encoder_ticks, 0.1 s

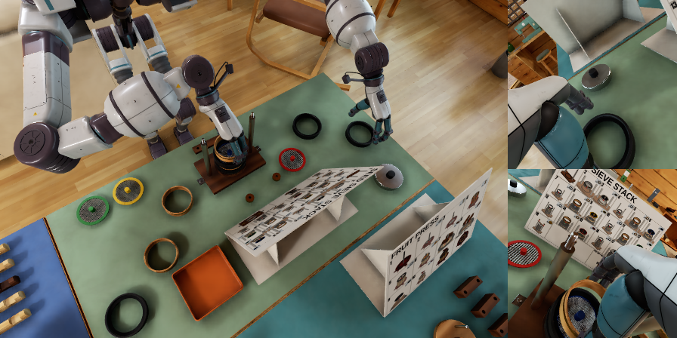R joints 113 23 -73 115 46 -100 77, 697 90 142, 0 0 -100, 100 7 0, 92, tips 22 1 154, 34 114 155, 9 114 155. L joints 128 73 -100 84 79 -47 21, 824 597 58, 0 0 -100, -100 -8 0, 119, tips 22 13 151, 34 -128 154, 9 -130 155. Torso joints 293. Base. Camera 1147 -133 937, -37 27 -89, 51 86 5
3329,2307,1218,3353,2576,914,2921,92,22,1,154,34,114,155,9,114,155,3500,2877,911,3004,2947,1515,2289,119,22,13,151,34,-128,154,9,-130,155,293,0,0,2048

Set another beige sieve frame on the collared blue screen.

3325,2308,1216,3356,2572,914,2924,78,21,15,155,33,108,156,9,106,155,3500,2877,911,3004,2947,1515,2289,119,22,13,151,34,-131,154,9,-130,155,293,0,0,2048
